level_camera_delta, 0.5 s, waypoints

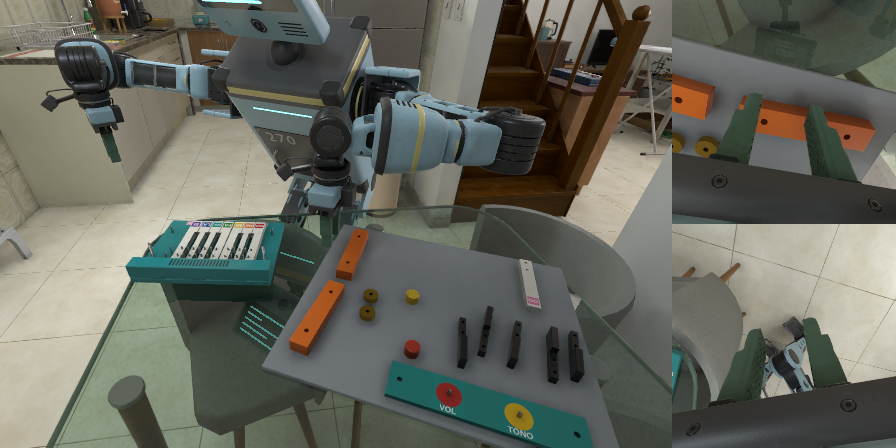R -547 343 816, 0 100 1, -61 0 79, 32. L -2 398 566, 1 100 0, 30 0 95, 37. Base. Camera 479, 1 55 83, 100 -2 0

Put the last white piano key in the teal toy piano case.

R500500500 L647500477500432500500 B500500500
